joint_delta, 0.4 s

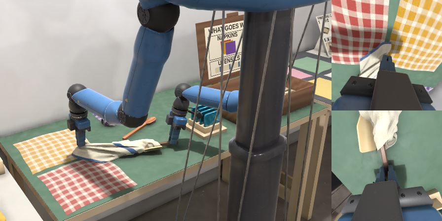R joints -19 -5 93 10 -80 -53, 400 -70 830, 7 20 -98, 94 -33 0, 12. L joints 9 15 78 1 -87 81, 544 285 874, 10 0 -100, 100 0 10, 2. Torso joints 797. Base. Camera -818 840 1678, 74 -53 -42, -59 -81 -1

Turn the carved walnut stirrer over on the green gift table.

R507495508501496492489 L517490551507483483501 B500500500
